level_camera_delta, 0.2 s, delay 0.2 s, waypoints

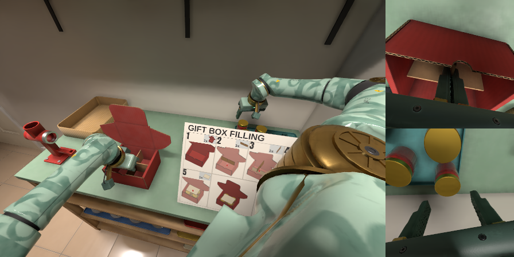R 263 461 606, -2 94 35, -100 0 -5, 68. L -242 519 346, 7 94 33, -98 0 21, 2. Base. Head -48 42. Camera 582, 0 67 74, 100 0 0

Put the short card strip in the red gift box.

R500500500500500500500 L500510501500501500498 B500500501
